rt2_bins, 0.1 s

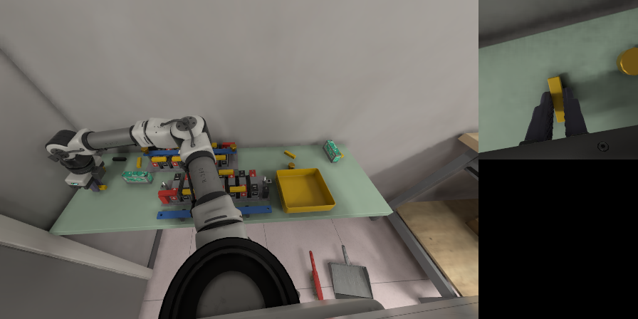R 633 497 17, 2 26 -97, 100 -5 0, 14. Base. Head -6 48. Camera 248 -8 542, 66 -7 -75, -11 -99 0

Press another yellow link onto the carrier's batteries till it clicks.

0 128 128 128 128 128 128 255 128 128 128 128 128
